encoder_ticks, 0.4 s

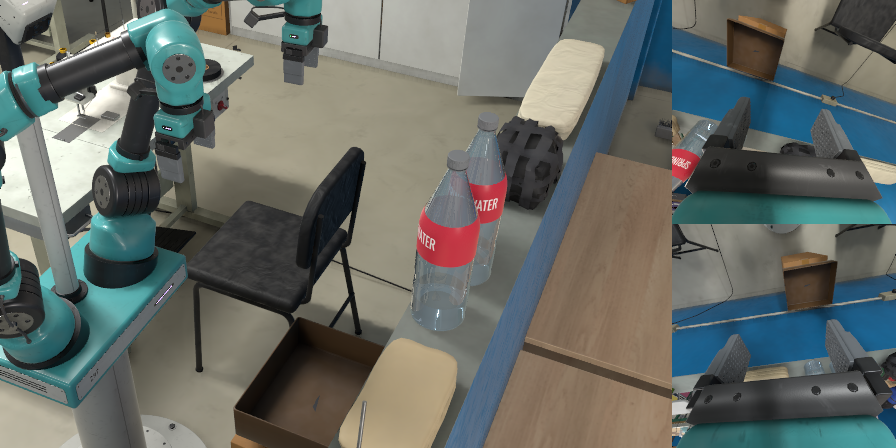R joints -41 12 73 -13 107 39, 437 -123 1422, -1 5 -100, -1 100 5, 94. L joints -28 11 68 -16 109 29, 477 242 1422, -1 -5 -100, -9 99 -5, 76. Camera 1095 -1089 2185, -29 73 -62, 92 39 2
1576,2182,2881,1902,3263,2489,94,1730,2175,2823,1870,3286,2382,76

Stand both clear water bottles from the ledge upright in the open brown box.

1689,2241,2711,2129,3220,2655,76,1818,2265,2607,2128,3300,2591,76
